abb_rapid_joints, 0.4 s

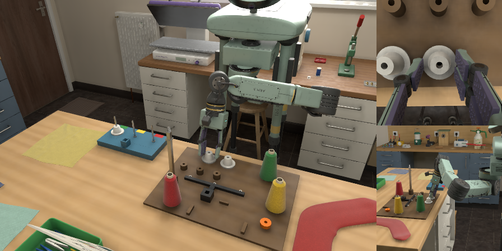R joints -68 100 65 136 81 94 -68, 601 -11 939, 31 -1 -95, -3 -100 0, 44. Torso joints 602. Base. Camera 1388 294 1576, -76 -37 -53, -42 91 -3
MoveAbsJ [-68.3,99.9,64.7,135.7,81.5,93.6,-68.2], vmax, fine, tool0;
g_MoveTo 43.7;
Set_torso [601.7];
Set_base [0.0,0.0,0.0];

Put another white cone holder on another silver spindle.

g_MoveTo 4.2;
Set_base [0.0,-0.2,0.0];
